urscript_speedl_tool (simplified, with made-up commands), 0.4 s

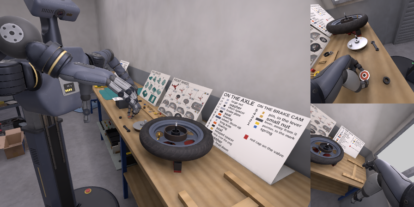R -108 156 382, 25 97 7, 93 -26 27, 96, tips 15 -11 124, 21 103 125, 4 105 126, -13 105 122, -28 103 103. L -175 507 1138, -33 91 -26, -63 0 77, 16, tips 15 -24 124, 15 -68 125, 6 -44 67, -10 -40 60, -21 -40 54. Base. Camera 523, 1 34 94, 100 -2 0

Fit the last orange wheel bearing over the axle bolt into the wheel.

right: speedl(in_tool([0.000, 0.000, 0.000, 0.00, 0.00, 0.00]), a=5)
right: rq_move(0)
right: set_thumb([0.000, 0.000, 0.000])
right: set_index([0.000, 0.000, 0.000])
right: set_middle([0.000, 0.000, 0.000])
right: set_ring([0.000, 0.000, 0.000])
right: set_little([0.000, 0.000, 0.000])
left: speedl(in_tool([0.031, -0.051, -0.068, 0.00, 0.00, 0.00]), a=5)
left: rq_move(250)
left: set_thumb([0.000, 0.000, 0.000])
left: set_index([0.000, 0.000, 0.000])
left: set_middle([0.000, -0.003, -0.009])
left: set_ring([0.000, -0.002, -0.004])
left: set_little([-0.001, -0.003, -0.006])
set_base([0.000, 0.000, 0.000])
